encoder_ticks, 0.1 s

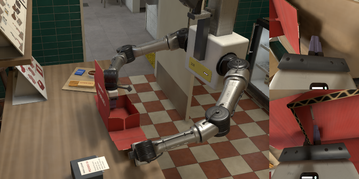R joints 70 29 -75 88 75 -86 64, 574 -110 26, 3 15 -99, 14 98 15, 3. L joints 77 42 -90 53 131 -79 -6, 634 313 29, -10 -66 -74, 10 74 -67, 0. Torso joints 316. Base. Camera 1130 1275 1022, -38 -77 -51, -90 44 2
2839,2377,1198,3051,2907,1066,2781,3,2929,2523,1022,2651,3534,1153,1983,0,316,0,0,2048

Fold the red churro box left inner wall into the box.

2845,2362,1181,3041,2898,1044,2792,0,2925,2526,1026,2713,3518,1192,2028,1,315,0,0,2048
